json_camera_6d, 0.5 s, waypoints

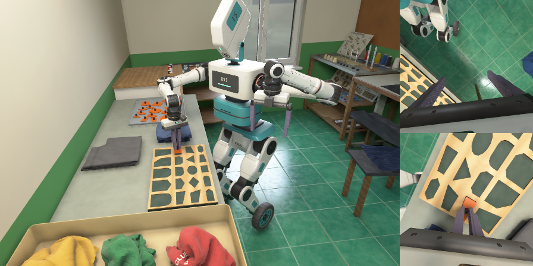R -121 73 1406, 4 89 46, -87 26 -42, 13. L 290 -11 1113, 4 89 46, 88 18 -44, 128. Base. Camera 1529, -4 -89 -46
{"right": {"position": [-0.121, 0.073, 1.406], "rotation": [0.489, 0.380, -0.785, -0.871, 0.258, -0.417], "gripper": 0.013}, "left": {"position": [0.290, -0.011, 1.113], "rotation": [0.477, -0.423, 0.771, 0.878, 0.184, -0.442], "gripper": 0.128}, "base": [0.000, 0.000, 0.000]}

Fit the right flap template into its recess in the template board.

{"right": {"position": [-0.120, 0.084, 1.411], "rotation": [0.497, 0.377, -0.782, -0.867, 0.261, -0.425], "gripper": 0.027}, "left": {"position": [0.290, -0.011, 1.113], "rotation": [0.477, -0.423, 0.771, 0.878, 0.184, -0.442], "gripper": 0.128}, "base": [0.000, 0.000, 0.000]}
